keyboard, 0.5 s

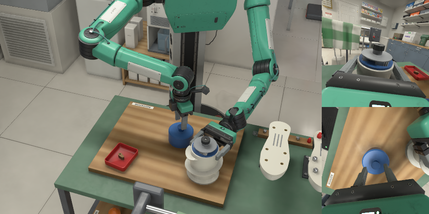R 72 1066 1178, 0 100 0, 35 0 -94, 50. L 151 1043 1007, -63 0 -77, -77 0 63, 98. Base. Camera 1184, 0 64 77, 100 1 0

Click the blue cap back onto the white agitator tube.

R> f28 s1 L> x18
